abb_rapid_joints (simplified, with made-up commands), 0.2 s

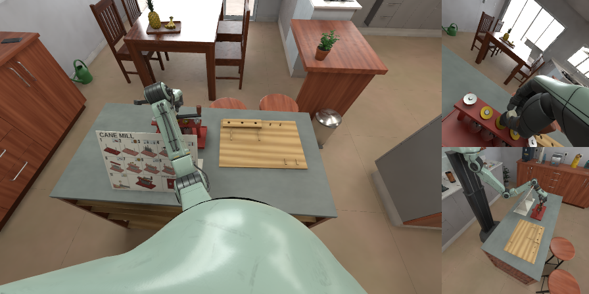R joints -34 34 88 -18 -85 23, 685 358 213, 7 1 -100, 99 12 7, 12, tips 21 38 148, 34 69 150, 9 70 150, -14 51 67. Torso joints 740. Base. Head 11 56. Camera 100 14 848, 55 11 -83, 19 -98 0
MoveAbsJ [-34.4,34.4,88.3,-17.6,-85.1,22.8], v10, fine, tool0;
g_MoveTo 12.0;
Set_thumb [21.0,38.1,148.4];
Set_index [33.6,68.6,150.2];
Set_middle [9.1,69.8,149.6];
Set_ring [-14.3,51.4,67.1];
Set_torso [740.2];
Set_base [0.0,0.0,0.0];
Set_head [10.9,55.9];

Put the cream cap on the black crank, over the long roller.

MoveAbsJ [-34.4,34.1,88.0,-17.6,-84.6,23.0], v30, fine, tool0;
g_MoveTo 0.0;
Set_thumb [25.4,76.1,131.5];
Set_index [26.7,46.7,140.3];
Set_middle [7.0,51.5,140.3];
Set_ring [-14.3,51.4,67.0];
Set_base [-0.1,0.0,0.0];
